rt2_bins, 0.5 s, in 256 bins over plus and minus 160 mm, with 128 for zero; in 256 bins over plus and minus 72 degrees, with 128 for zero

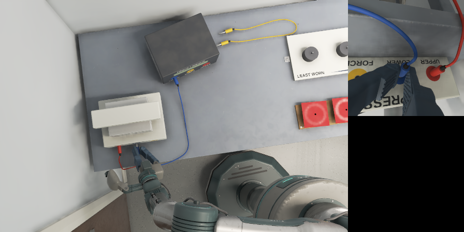R 383 541 952, 75 21 -62, 1 94 34, 11. Base. Camera 336 393 2311, 11 -2 -99, -21 -98 -1

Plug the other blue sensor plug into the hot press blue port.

0 126 128 128 128 128 128 196 128 128 128
